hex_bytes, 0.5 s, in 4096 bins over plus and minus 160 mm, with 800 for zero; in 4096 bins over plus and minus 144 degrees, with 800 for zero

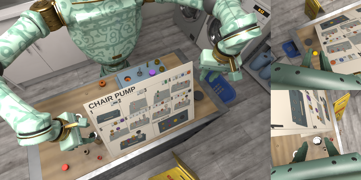R -194 561 130, 33 93 15, 41 1 -91, 51. L 253 474 311, -1 100 0, -99 -1 17, 24. Base. Camera 729, -3 87 49, 100 3 0

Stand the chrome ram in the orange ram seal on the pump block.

7F780F8248018057FC883800800800800800800C8F800800800
